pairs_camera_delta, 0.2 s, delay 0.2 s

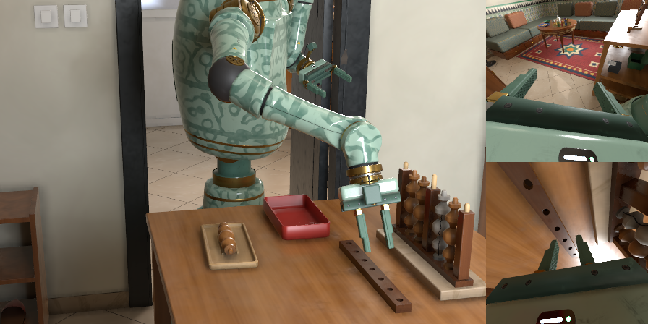R 261 159 1447, 17 98 -10, 99 -17 1, 34. L 304 -251 2467, 65 50 -58, -76 45 -46, 110. Base. Camera 633, 0 -96 -29

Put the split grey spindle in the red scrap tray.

R: position x=+23 y=-33 z=-7 rotation rx=+14.8 ry=+25.7 rz=-13.8 | L: position x=+0 y=+0 z=+0 | base forward=+0 left=+0 turn_left=+0.0
